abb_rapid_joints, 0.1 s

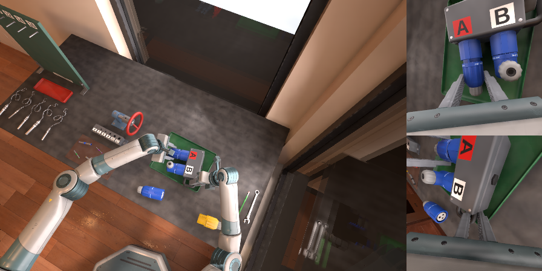R joints 61 35 -40 71 91 -101 17, 692 -239 37, -11 56 -82, 17 -80 -58, 18. L joints 85 0 -81 49 77 -74 141, 813 -84 41, 24 -22 -95, -97 -6 -24, 51. Torso joints 576. Camera 472 -341 1199, 38 10 -92, 28 -96 1
T_ROB_R: MoveAbsJ [61.2,34.6,-40.2,70.8,90.6,-101.2,17.5], vmax, fine, tool0;
T_ROB_R: g_MoveTo 17.7;
T_ROB_L: MoveAbsJ [84.6,-0.5,-81.0,48.7,77.3,-74.1,140.9], vmax, fine, tool0;
T_ROB_L: g_MoveTo 50.9;
Set_torso [575.9];

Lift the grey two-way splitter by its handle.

T_ROB_R: MoveAbsJ [62.4,33.1,-41.2,68.2,91.4,-103.6,12.3], vmax, fine, tool0;
T_ROB_R: g_MoveTo 0.0;
T_ROB_L: MoveAbsJ [84.5,-0.2,-81.1,50.8,76.4,-73.4,144.9], vmax, fine, tool0;
T_ROB_L: g_MoveTo 40.9;
